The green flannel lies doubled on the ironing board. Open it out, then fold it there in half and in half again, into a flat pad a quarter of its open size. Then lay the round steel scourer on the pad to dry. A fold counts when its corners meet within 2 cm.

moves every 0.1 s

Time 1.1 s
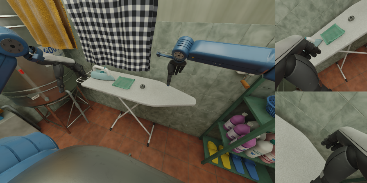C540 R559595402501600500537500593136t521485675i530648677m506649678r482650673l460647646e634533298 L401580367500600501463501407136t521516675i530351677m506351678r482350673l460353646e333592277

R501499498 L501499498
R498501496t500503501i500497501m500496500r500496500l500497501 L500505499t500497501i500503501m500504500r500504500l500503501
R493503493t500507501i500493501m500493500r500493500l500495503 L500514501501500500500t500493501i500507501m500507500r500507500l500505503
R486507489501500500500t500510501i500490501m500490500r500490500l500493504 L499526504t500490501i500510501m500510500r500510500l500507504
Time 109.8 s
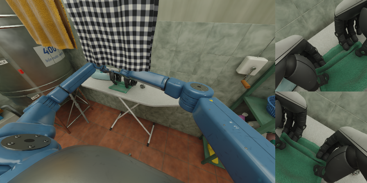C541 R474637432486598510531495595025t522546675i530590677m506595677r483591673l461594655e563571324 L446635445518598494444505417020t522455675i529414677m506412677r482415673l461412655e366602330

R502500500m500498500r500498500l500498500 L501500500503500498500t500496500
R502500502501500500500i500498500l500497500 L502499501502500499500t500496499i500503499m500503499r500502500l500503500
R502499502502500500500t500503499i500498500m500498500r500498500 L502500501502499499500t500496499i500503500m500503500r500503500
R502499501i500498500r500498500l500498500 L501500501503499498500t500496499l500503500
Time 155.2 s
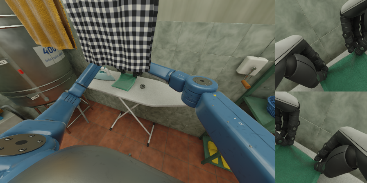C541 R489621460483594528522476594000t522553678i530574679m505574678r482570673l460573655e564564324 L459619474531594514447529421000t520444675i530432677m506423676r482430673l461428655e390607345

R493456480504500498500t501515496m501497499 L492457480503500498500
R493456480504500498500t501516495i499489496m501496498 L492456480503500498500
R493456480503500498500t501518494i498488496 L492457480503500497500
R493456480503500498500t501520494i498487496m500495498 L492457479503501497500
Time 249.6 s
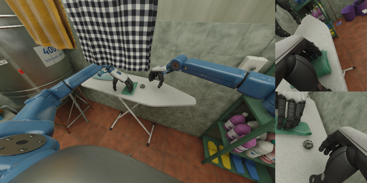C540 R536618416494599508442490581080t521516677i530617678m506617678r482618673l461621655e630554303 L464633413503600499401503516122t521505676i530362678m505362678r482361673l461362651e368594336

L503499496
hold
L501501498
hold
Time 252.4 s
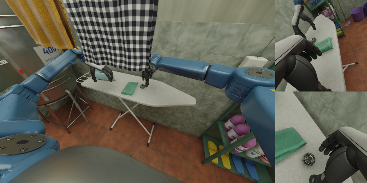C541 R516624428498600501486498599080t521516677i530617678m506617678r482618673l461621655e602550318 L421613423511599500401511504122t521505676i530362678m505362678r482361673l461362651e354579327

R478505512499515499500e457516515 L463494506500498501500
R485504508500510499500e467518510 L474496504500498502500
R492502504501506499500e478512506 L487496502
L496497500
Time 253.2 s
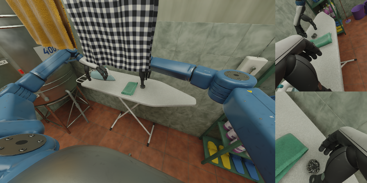C541 R509626433500600500503500600080t521516677i530617678m506617678r482618673l461621655e589555322 L408612426510600500400510501122t521505676i530362678m505362678r482361673l461362651e352577326

R500502499t500501500i500499500r500499500l500499500
R501508499t501505499i500497500m500499500e494513501
R501515498t500500499i500499500e495524500
R501519499t500499500e495527499
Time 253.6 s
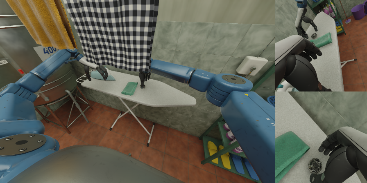C540 R509631433500600500503500600076t521518676i530615678m506616678r482617673l461620655e589559322 L408612426509600500400509501122t521505676i530362678m505362678r482361673l461362651e352577326

R501520499t500498500
R500516499
R500509498
hold
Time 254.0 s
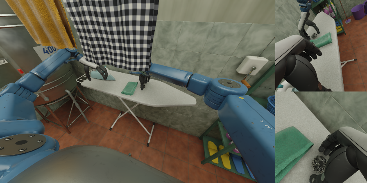C541 R509637433500600500503500600078t521517676i530616678m506616678r482617673l461620655e589565321 L408611426509600500400509501122t521505676i530362678m505362678r482361673l461362651e352577326

R501499498
hold
Rt500504500i500496500m500496500r500497500l500498500
Rt500507500i500493500m500493500r500493500l500494500
Rt500510500i500490500m500490500r500490500l500491500
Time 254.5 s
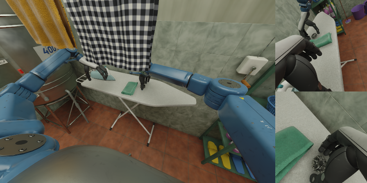C541 R509637433500600500503500600074t521519676i530614678m506614678r482616673l461618655e589565322 L408611426509600500400509501122t521505676i530362678m505362678r482361673l461362651e352577326

Rt500511500i500489500m500489500r500489500l500490500
Rt500510500i500489500m500489500r500489500l500489500
Rt500509500i500489500m500489500r500489500l500489500
Rt500509500i500490500m500494500r500489500l500489500
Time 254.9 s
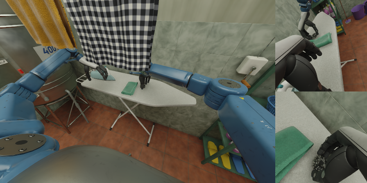C541 R509637433500600500503500600047t522531677i530599678m506600678r482600673l461603655e589565322 L408611426509600500400509501122t521505676i530362678m505362678r482361673l461362651e352577326

Rt500497500i500499500m500501500r500495500l500496500
Rt500502499i500500499m500499499r500497500l500496500
Rt500506498i500498499m500498499
Rt501511498i500496499m500496499
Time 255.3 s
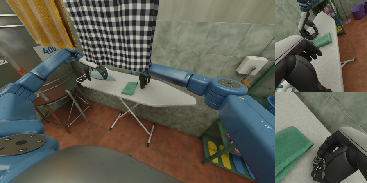C541 R509637433500600500503500600047t522531677i530598678m506600678r482594673l460597655e589565322 L408611426509600500400509501122t521505676i530362678m505362678r482361673l461362651e352577326

Rt500509498
Rt500509499i500495499m500495499r500498500l500499500
Ri500494499
Rm500495499
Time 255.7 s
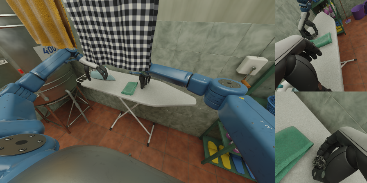C541 R509637433500600500503500600043t522534676i530596678m506598678r483592673l460596655e589565322 L408611426509600500400509501122t521505676i530362678m505362678r482361673l461362651e352577326

Rt500509499m500495499r500499500l501498500
hold
hold
Rt500510498i499494499m500495499r500498500l500498500
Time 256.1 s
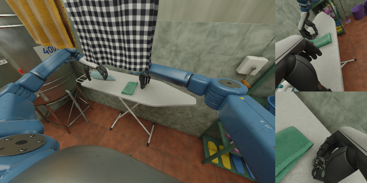C541 R509637433500600500503500600041t522534677i530595678m506597678r483591673l461594655e589565322 L408611426509600500400509501122t521505676i530362678m505362678r482361673l461362651e352577326

hold
hold
Rt500506499i500496500
Rt500506499
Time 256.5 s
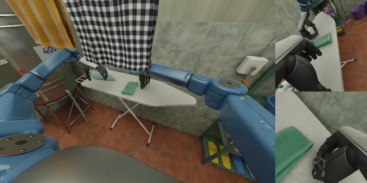C541 R509637433500600500503500600039t522535676i529594678m505596678r483590673l461592655e589565322 L408611426509600500400509501122t521505676i530362678m505362678r482361673l461362651e352577326

Rm500497499
hold
hold
R500489498t500508499i500496499m500496500r500499500l500499500
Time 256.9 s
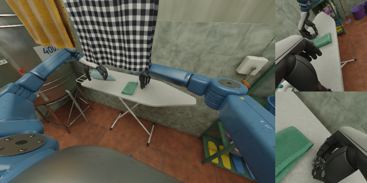C541 R509637433500600500503500600038t522535677i530594678m505595678r483590673l461592655e589565322 L408611426509600500400509501122t521505676i530362678m505362678r482361673l461362651e352577326

R498479498
R488471496
R476471493
R463480490
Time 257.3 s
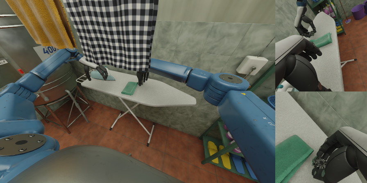C540 R502626431500600500503500600037t522536677i530594678m505595679r483589673l461591655e586559323 L408611426509600500400509501122t521505676i530362678m505362678r482361673l461362651e352577326

R455491489t499509498i500495499m500496498r500499500
R455500488t499510498
R461503489i500494499
R473508492t500510498i500495499 L501498498
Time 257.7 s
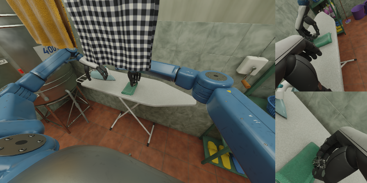C541 R484626427500600500503500600036t521536677i530593678m505594678r483588673l461591655e574558325 L408611426509600500400510501122t521505676i530362678m505362678r482361673l461362651e353577326

R484512495e481513501
R494515497e488516500
R498515498t500507498i500497499m501497499
R500509498
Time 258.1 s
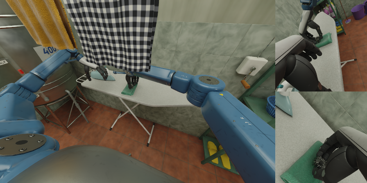C541 R481634426500600500503500600036t521536676i530592678m506594678r483588673l461591655e570563325 L408612426509600500400509501122t521505676i530362678m505362678r482361673l461362651e352577325

Rt500506499
Rt501507499i500496499m500496499r500499500l500499500
Rt501509499
Rt501510498i500495499
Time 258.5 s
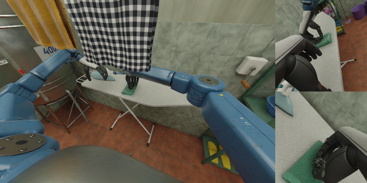C540 R481634426500600500503500600035t522536677i530592678m506593678r483587673l461590655e570563325 L408612426509600500400509501122t521505676i530362678m505362678r482361673l461362651e352577326

hold
R501500499t500509498i500496499l500499500
Rt500508499
Rt500505499i500499500m500499500r500503500l500503500
Rt500501500i500505500m500504500r500509500l500509500
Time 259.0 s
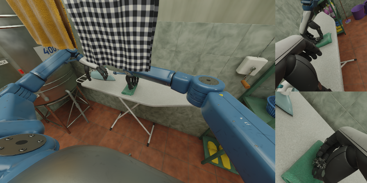C540 R481634426500600500503500600035t522536677i530591678m506593678r483587673l461590655e570563325 L408612426509600500400509501122t521505676i530362678m505362678r482361673l461362651e353577326

Rt500498500i500508500m500507500r500512500l500512500
Rt500497500i500508500m500507500r500511500l500510500
Rm500504500
Ri500502500
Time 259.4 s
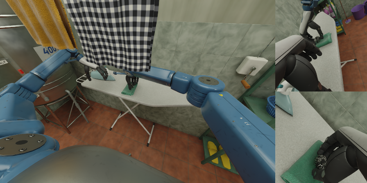C541 R481634426500600500503500600045t521534677i530600678m506600678r483600673l461603655e570563325 L408612426509600500400509501122t521505676i530362678m505362678r482361673l461362651e353577326

hold
Rt500498500i500501500m500501500r500501500l500502500
Rt500497500i500503500m500503500r500503500l500504500
Rt500497500
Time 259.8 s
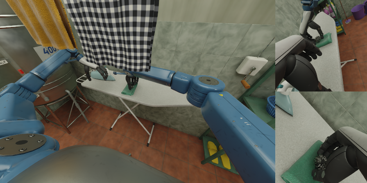C541 R481634426500600500503500600047t521532677i530601678m506601678r483602673l461604655e570563325 L408612426509600500400509501122t521505676i530362678m505362678r482361673l461362651e352577326

hold
Rt500498500i500501500m500501500r500501500
R500498498t500495500i500504500m500504500r500504500l500504500
R500497498t500493500i500507500m500507500r500507500l500507500
hold
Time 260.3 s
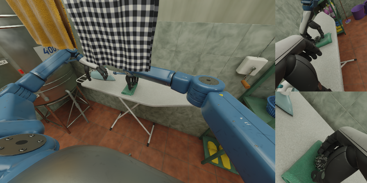C541 R481634426500600500503500600056t521528677i530605678m506605678r482606673l461609655e570563325 L408612426509600500400509501122t521505676i530362678m505362678r482361673l461362651e352577326

Rt500496500
hold
hold
R501489499t500499500i500501500m500501500r500501500l500501500
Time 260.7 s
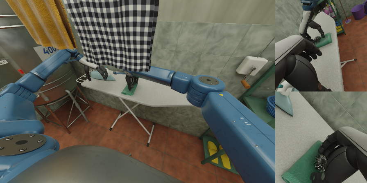C541 R481634426500600500503500600066t521523677i530610678m506610678r482611673l461614655e570563325 L408612426509600500400509501122t521505676i530362678m505362678r482361673l461362651e352577326

R501478498t500498500i500502500m500502500r500502500l500502500
R504467497
R509463494500499500500
R522469487501495500500
